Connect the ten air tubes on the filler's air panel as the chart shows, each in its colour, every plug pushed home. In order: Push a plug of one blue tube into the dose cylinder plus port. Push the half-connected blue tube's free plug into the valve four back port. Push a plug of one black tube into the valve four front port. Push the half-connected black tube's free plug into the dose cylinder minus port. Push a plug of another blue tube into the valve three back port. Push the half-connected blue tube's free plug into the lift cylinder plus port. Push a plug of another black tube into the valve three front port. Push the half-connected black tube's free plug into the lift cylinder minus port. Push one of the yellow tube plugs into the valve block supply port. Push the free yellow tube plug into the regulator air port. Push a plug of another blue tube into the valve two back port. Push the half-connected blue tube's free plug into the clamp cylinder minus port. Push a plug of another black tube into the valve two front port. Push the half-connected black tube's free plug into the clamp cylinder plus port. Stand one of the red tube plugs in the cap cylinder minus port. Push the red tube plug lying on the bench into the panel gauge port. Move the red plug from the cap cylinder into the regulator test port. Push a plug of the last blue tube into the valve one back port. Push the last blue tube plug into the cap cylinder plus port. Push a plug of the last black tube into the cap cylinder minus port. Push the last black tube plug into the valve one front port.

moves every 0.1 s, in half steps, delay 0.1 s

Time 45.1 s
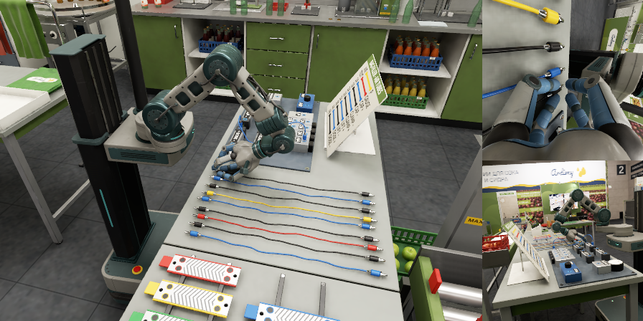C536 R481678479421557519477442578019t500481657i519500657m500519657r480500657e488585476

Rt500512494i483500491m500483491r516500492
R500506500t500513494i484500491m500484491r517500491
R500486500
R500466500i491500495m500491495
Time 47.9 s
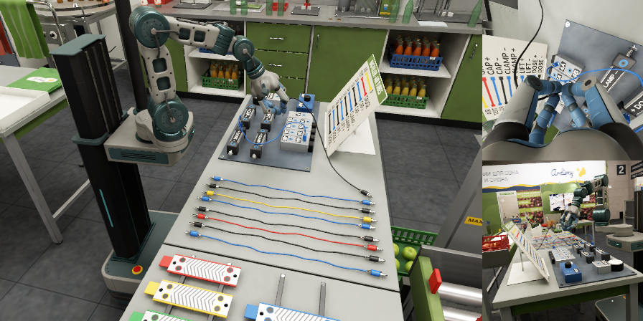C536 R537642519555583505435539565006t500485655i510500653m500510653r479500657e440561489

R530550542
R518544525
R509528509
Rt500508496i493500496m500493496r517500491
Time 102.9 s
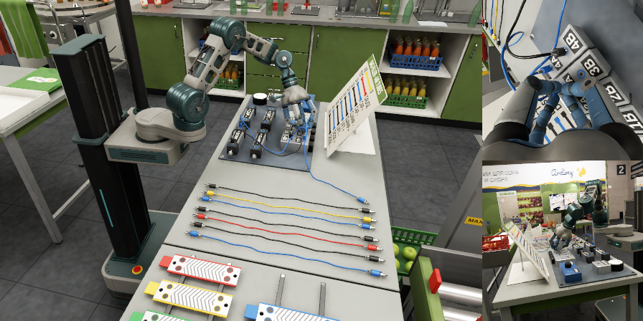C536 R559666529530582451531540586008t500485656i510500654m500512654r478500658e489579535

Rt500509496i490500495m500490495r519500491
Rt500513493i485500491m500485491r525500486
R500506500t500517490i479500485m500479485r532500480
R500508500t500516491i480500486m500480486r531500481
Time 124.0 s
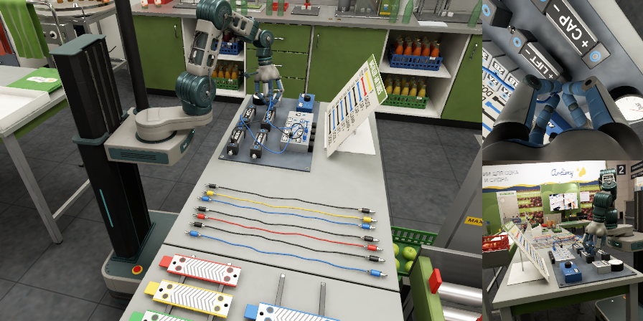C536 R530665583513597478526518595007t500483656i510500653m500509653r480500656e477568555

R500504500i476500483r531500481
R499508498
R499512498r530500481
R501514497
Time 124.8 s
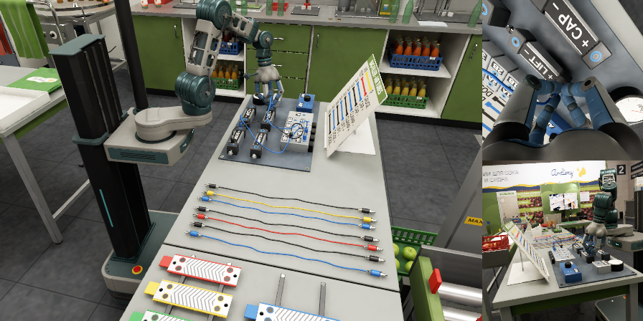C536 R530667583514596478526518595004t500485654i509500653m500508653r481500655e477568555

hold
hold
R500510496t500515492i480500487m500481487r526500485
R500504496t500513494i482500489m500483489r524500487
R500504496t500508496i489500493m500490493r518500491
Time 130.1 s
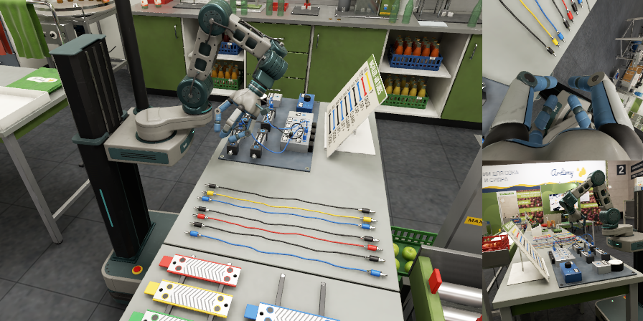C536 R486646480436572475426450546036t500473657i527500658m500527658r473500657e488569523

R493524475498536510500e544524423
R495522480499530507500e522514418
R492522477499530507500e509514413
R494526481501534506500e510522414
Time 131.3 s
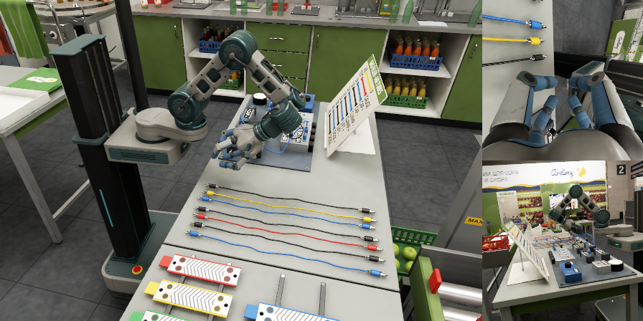C536 R483659471425564517472445579036t500473657i527500658m500527658r473500657e498579491

R480524461500498504500
R473538451501500508500
R472548453502498510500
R479554468501498508500
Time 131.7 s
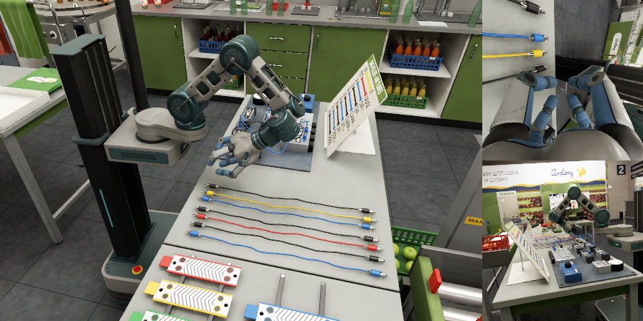C536 R479665463422560517474443578036t500473657i527500658m500527658r473500657e501585484

R486554484
R494544496
R497530499t500505500i494500500m500494500r505500500
R500520500
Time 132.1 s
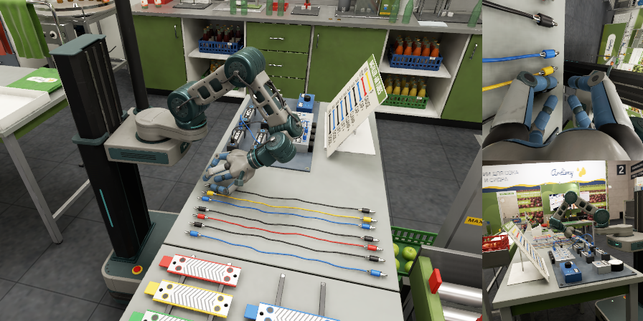C536 R476676460420557517475442578035t500473657i527500658m500527658r473500657e503589481

R500514500t500505500i494500500m500494500
R502512499t500505500i494500499m500494499r504500500
R502514499t500501500r501500500
Rt500505498i489500495m500489495r508500497
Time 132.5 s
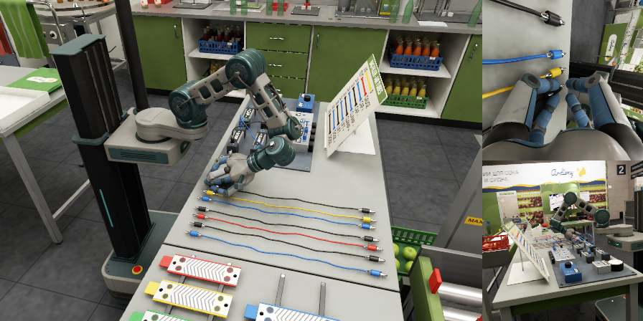C536 R476678460420558517475443578020t500481657i520500658m500520657r480500656e504590482

Rt500509495i483500491m500483491r515500493
R499498498t500511494i482500490m500482490r518500491
R499476498t500510495i488500493m500488493
R500466500
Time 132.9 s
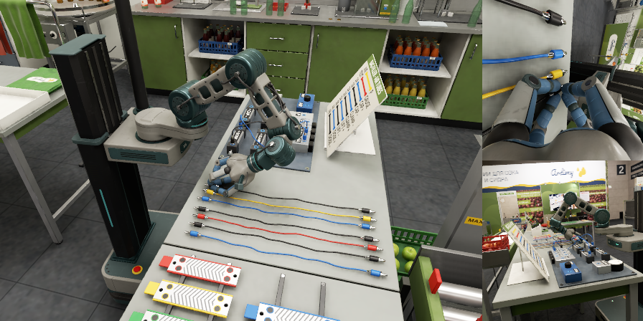C536 R477677460420558517474443578009t500482655i510500653m500510653r481500656e503589482

R498478501t500508496i492500496m500492496r516500492
Rt500510496i491500495m500491495r518500491
R500498500t500506498i496500498m500496498r512500495
Rt500503499i501500500m500501500r507500497
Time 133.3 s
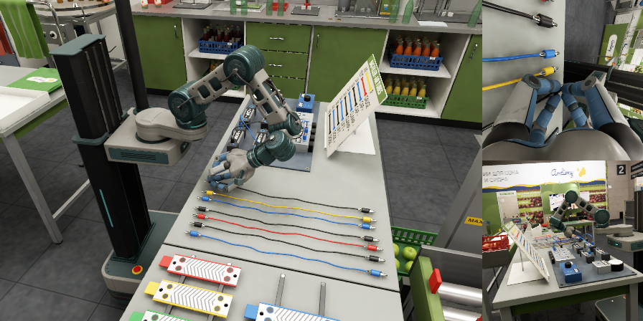C536 R476674460420558517475443578009t500482656i510500653m500510653r481500656e502587482

hold
R500508500
R500518500i499500500m500499500
R500520500t500502499i499500500m500499500r504500498
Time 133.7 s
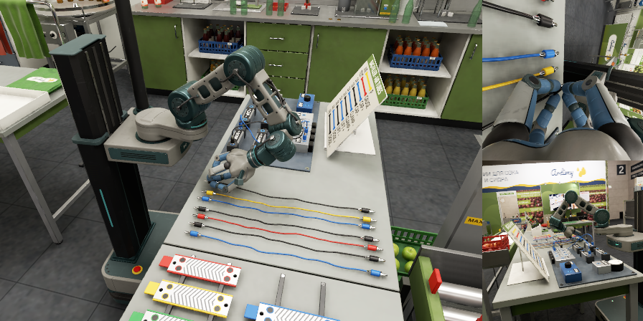C536 R476675460420558517475442578011t500481656i512500654m500512654r480500657e503588482

Rt500501500i499500500m500499500r501500500
Rt500498500i502500500m500502500r498500500
R500500500t500496500i504500500m500504500r496500500
Rt500493500i509500501m500509501r494500499
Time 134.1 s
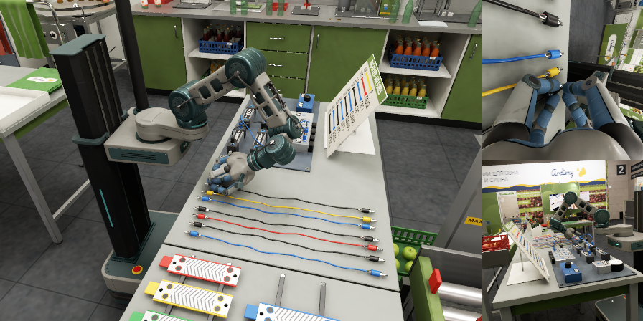C536 R476677460420558517475442578014t500480656i513500654m500513654r478500658e503589482

Rt500493501i511500502m500511502r494500500
Rt500496501i510500503m500510503r497500500
Ri507500502m500507502
R500490500
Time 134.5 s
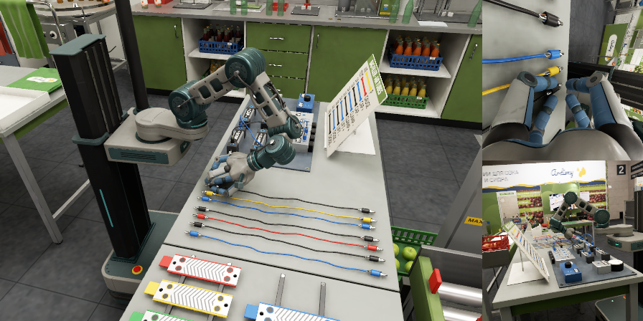C536 R476677460420558517475443578031t500473657i524500656m500523656r473500657e503589482

R500474500m500503501
R504458505
R509446511i501500500
R516446521
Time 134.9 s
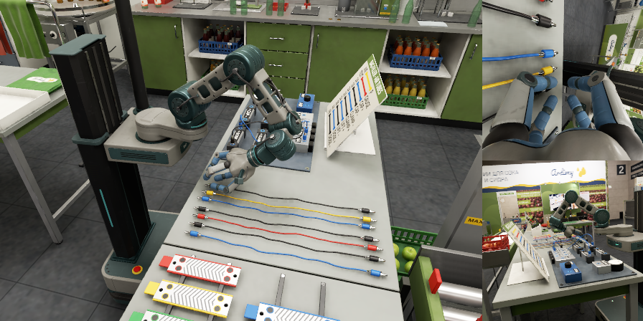C536 R477670461421559517474443578035t500473657i526500657m500527657r473500657e501586483

R518464525
R511486519
R501498508e501506497
Re499504494
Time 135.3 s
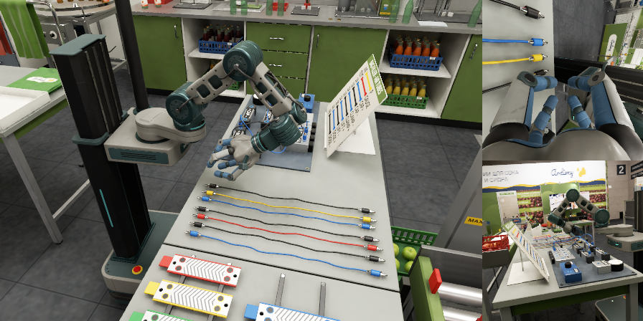C536 R480663465421559517474443578035t500473657i527500657m500527657r473500657e502585485

hold
hold
hold
R502502499504498498500
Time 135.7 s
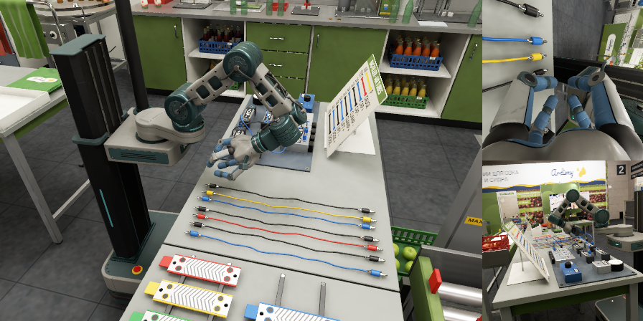C536 R480663465420558517475443578035t500473657i527500657m500527657r473500657e501586485

R502502499510492498500
R504504498517488494500
R505506498525484491500
R507508497531478491500
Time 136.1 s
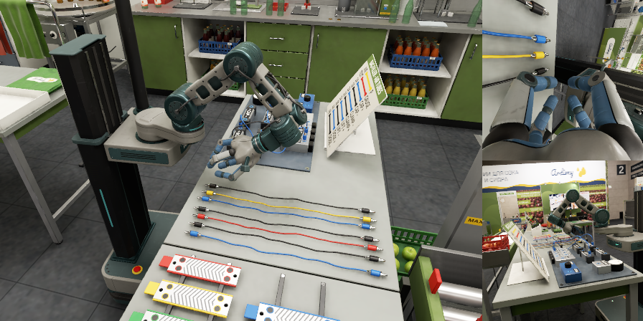C536 R480664465421559517468436570035t500473657i527500657m500527657r473500657e501586484

R508510499538474487500
R511512500546470486500
R510510498552464483500
R513512499557458481500
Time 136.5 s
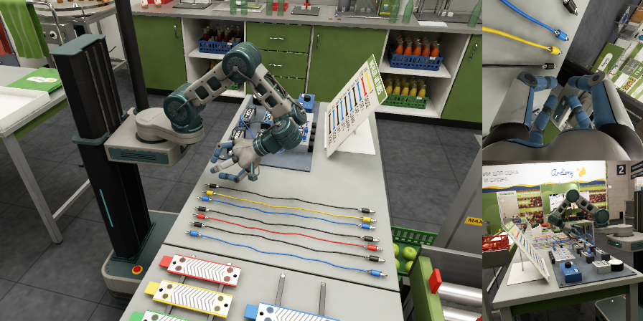C536 R482667464422560519450423539035t500473657i527500657m500527657r473500657e501586483

R513512501563454478500
R513512501568452476500
R515510500574448474500
R516508502577444472500
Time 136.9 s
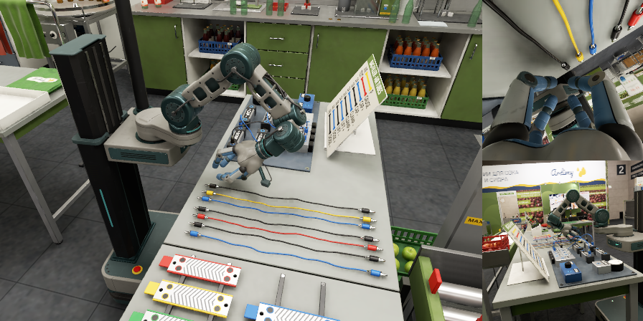C536 R485670465424561522435427480035t500473657i527500657m500527657r473500657e499586481

R514508502581440470500
R513506505585436469500
R513504505587432465500
R511502506589430464500
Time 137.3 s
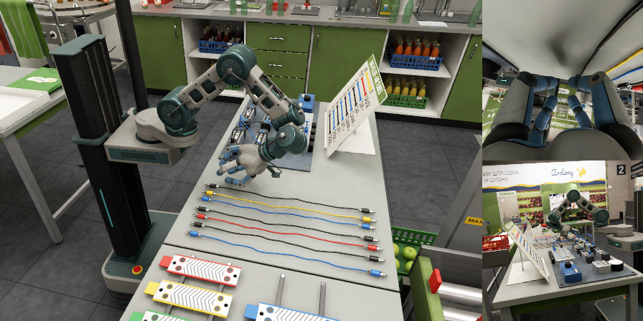C536 R488671466426562526449473418035t500473657i527500657m500527657r473500657e495585478

R510500507592430465500e487496486
R507498506594428465500e490498487
R506498508594426465500e485498487
R503494507594424465500e484500488
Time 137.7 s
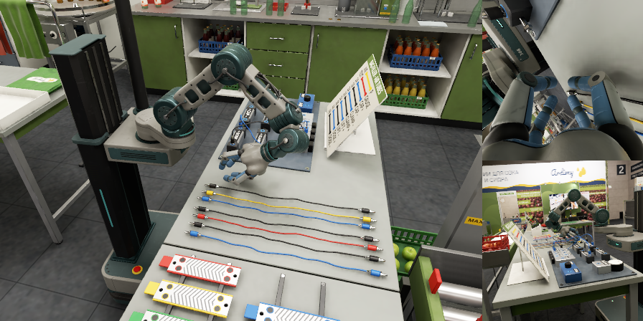C536 R490671468427562529502544410035t500473657i527500657m500527657r473500657e492584475

R502492505595424462500
R501490506596426464500
R496490506592426465500
R494488505590426466500e485498491
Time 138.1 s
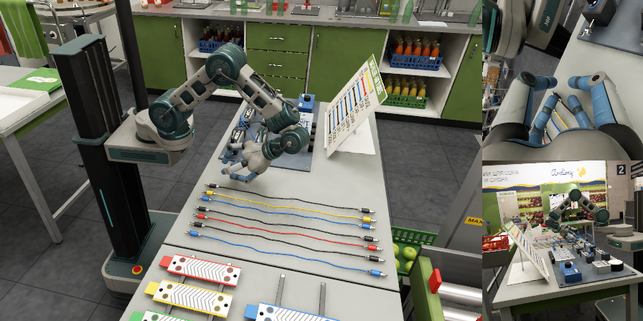C536 R490670470425560530554580475035t500473657i527500657m500527657r473500657e488584472

R494486505588428467500e489498494
R495486502587430470500e488498492
R492486501584432471500e487500491
R489488500580436473500e487498491
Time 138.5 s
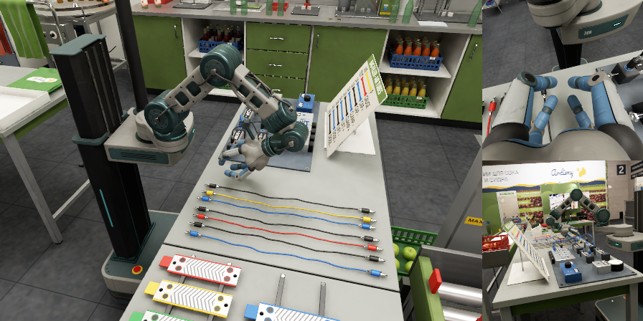C536 R489667470423558527562555556035t500473657i527500657m500527657r473500657e485583471

R489488500574438475500e486498493
R488488499571442477500e488498492
R488488499565446479500e489498494
R490488498560448482500e489500496
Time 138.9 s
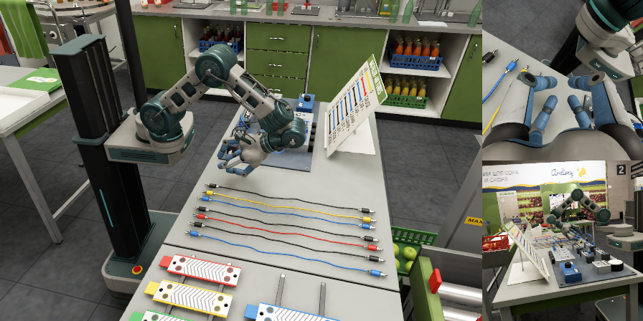C536 R486664470422557524531502595035t500473657i527500657m500527657r473500657e482583469

R490490498554452484500e489500496
R489492496551458486500e493500494
R492492497543464489500e493500494
R494494496536470493500e494500501
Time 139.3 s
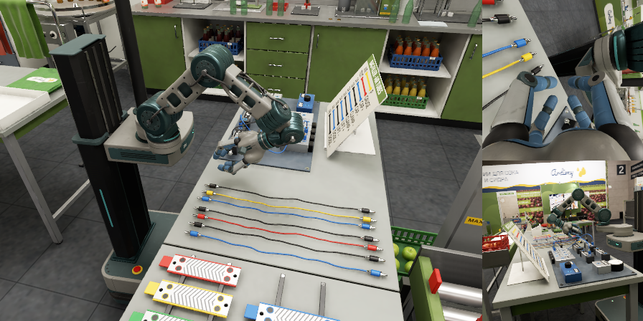C536 R484662470421557520495462592035t500473657i527500657m500527657r473500657e480583468

R495494498530476493500
R495496498524480494500
R497498499517486494500
R497498499510492498500
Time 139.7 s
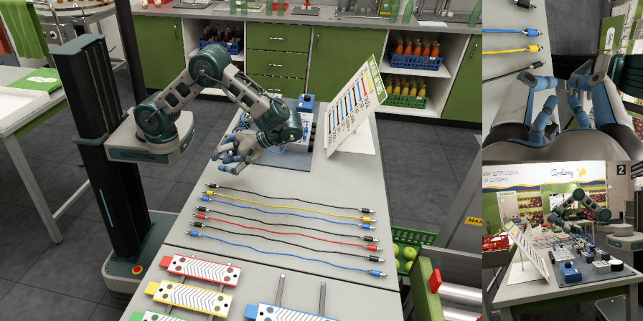C536 R483661469420557517478444580035t500473657i527500657m500527657r473500657e479582468

hold
hold
R489510485500500500500
R477520469
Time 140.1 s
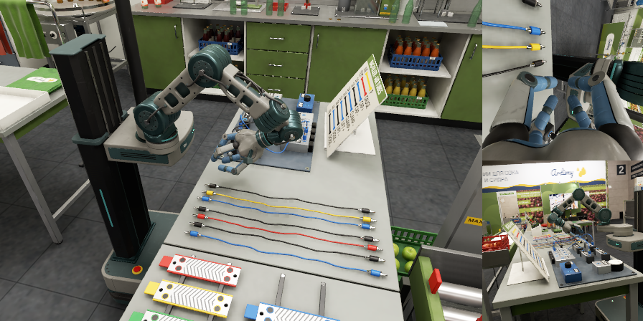C536 R483661469420557517475442578035t500473657i527500657m500527657r473500657e478583467

R469534461
R472546467
R478552479
R487548491
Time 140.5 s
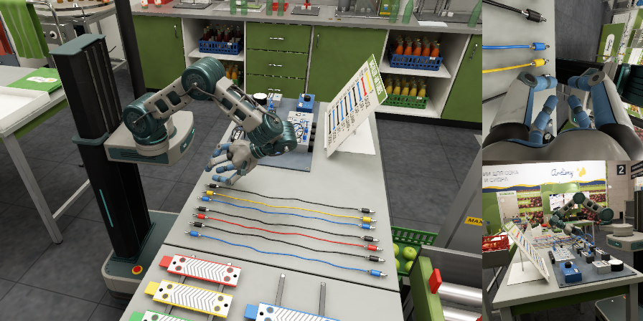C536 R477669461420557517475442578035t500473657i527500657m500527657r473500657e474593460

R495538498
R498528501t500505500i495500500m500495500r505500500
R498520501i491500500r509500500
R500516500i496500500m500495500r504500500
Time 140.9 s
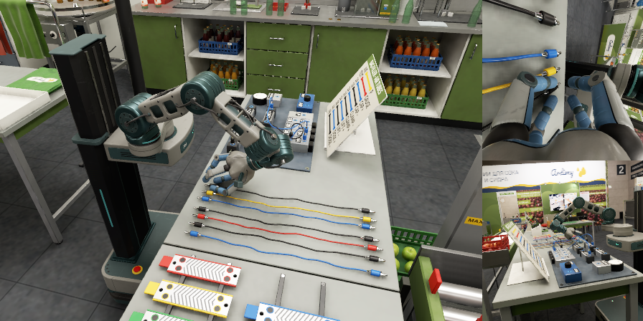C536 R476677461420557517476442578031t500475657i525500657m500525658r475500657e474599458

R500512500t500505500i496500500m500495500r504500500
R500514500t500499500i499500500m500499499
Rt500504498i492500496m500492496r507500497
R501512502t500508496i484500493m500485493r514500494
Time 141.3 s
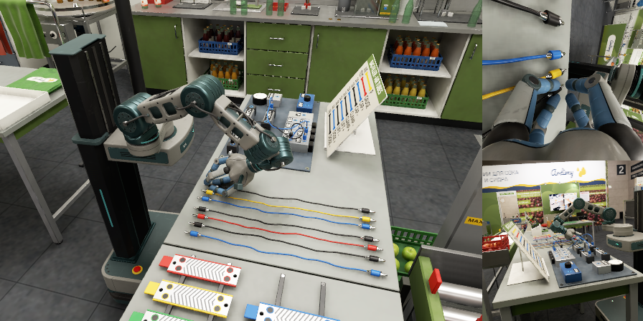C536 R476678460420557517475442578021t500481656i520500657m500521657r481500656e474600458

Rt500511495i481500491m500481491r518500491
Ri487500493m500486493
R501498502i492500495m500491495
R501476502
